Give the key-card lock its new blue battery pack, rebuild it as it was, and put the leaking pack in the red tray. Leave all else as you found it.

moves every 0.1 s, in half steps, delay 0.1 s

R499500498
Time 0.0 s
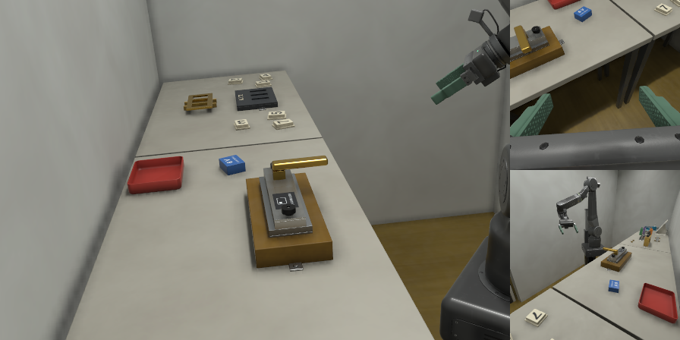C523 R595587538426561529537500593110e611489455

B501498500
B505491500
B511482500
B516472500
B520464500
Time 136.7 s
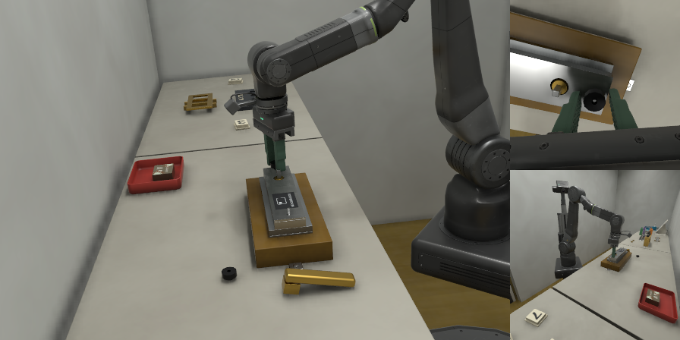C523 R505617523500600500459500591035e588519523

R501500502500438500500
R501500502500412500500
R501498502500398500500
R503498501500394500500
R502498499500394500500
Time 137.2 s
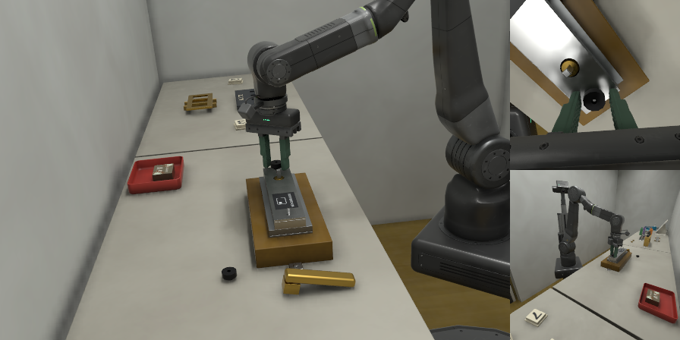C523 R505617523500600501406500533035e588519523

R502498499500392500500
R501498502499392498500
R502498503499392498500
R501500502498392501500
R503500501498392501500
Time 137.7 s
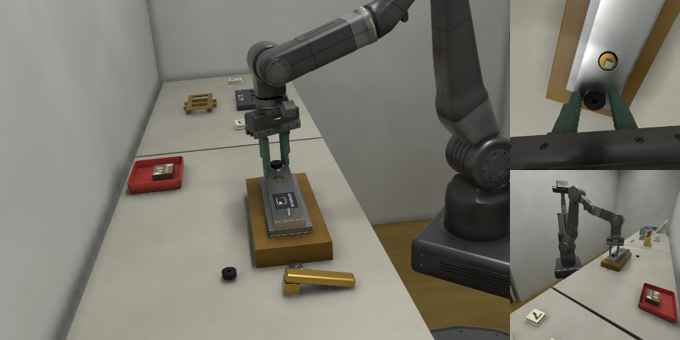C523 R504617523500600500423500436035e588519523

R503498501500394500500
R501498502500394500500
R500498500500392500500
R503498501500392500500
R503500501500392500500
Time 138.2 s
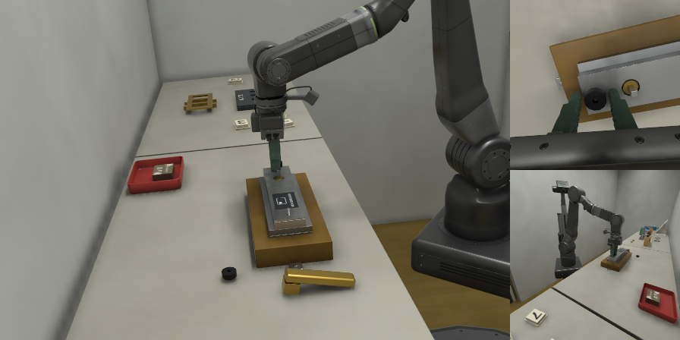C523 R505617523500600500514500401035e588519523

R501500502500392500500
R501498502500392500500
R503498501500392500500
R503498501500394500500
R502498499500394500500
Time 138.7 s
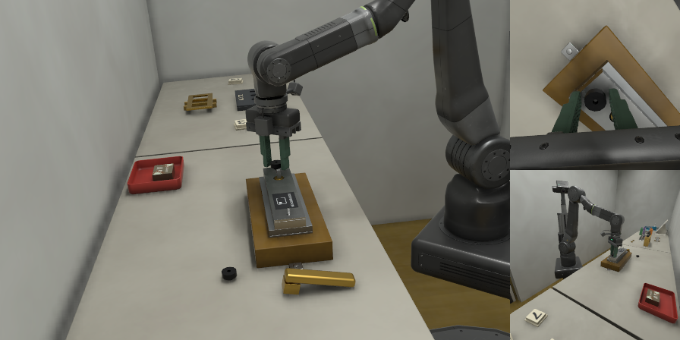C523 R505617523500600500592500461035e588519523

R500498500498392501500
R501500502498392501500
R502500503500392500500
R503498501500392500500
R502498499500394500500
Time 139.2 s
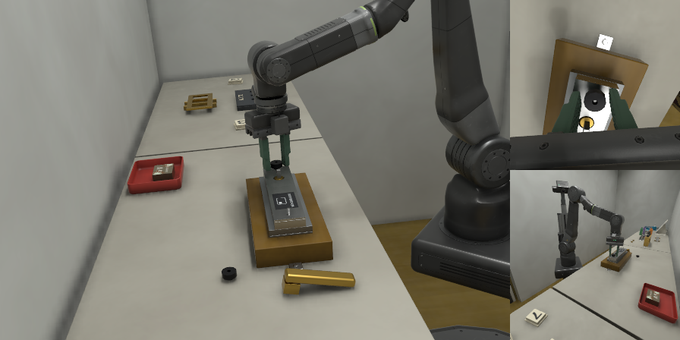C523 R505617523500600500581500558035e588519523

R503498501500406500500
R501498502498424501500
R501498502498456501500
hold
hold
